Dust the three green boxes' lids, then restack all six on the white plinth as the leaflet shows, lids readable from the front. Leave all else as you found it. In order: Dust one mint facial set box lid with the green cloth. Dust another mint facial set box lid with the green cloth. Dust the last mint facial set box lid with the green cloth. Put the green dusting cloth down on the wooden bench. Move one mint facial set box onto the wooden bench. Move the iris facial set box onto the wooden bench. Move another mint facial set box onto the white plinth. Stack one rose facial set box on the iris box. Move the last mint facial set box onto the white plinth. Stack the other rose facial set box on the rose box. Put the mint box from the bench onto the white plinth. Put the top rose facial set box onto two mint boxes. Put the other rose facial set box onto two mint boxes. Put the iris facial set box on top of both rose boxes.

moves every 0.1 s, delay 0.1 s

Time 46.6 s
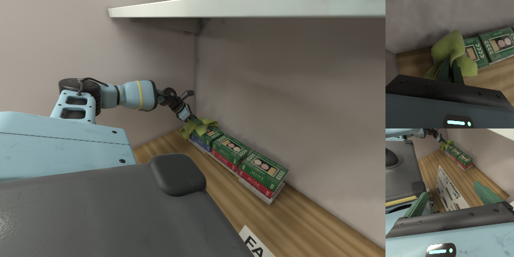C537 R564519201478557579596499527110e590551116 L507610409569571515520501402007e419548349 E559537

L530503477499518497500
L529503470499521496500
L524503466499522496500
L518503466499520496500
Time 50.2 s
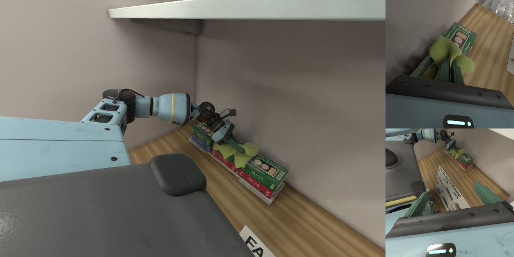C537 R564519201478557579596500527110e590551115 L551611362572559464455500411007e441560357 E559537

L516503516
L506503508
L497501498
L497494493
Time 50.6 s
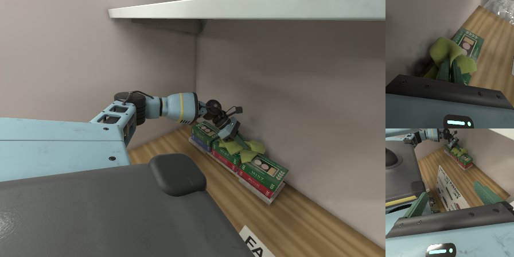C537 R564519201478557579596500527110e590551115 L557611366572559464455500411007e448562358 E559537

L502488490
L511490482500501500500
L516498475500501499500
L512509480
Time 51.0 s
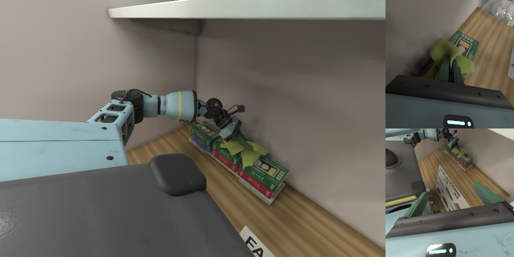C537 R564519201478557579596500527110e590551115 L558607361572559464455500411007e447560358 E559537

L505516491
L504512499
L507504505
L511503507
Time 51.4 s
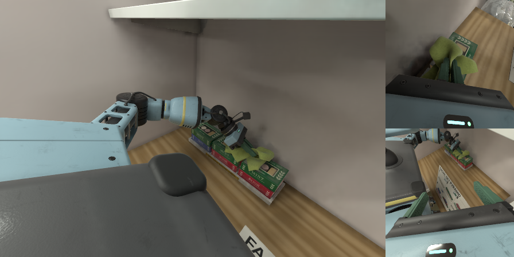C537 R564519201478557579596500527110e590551115 L562611356573558463454501411007e450563358 E559537

L511503506
L500503500
L487503493
L481503486
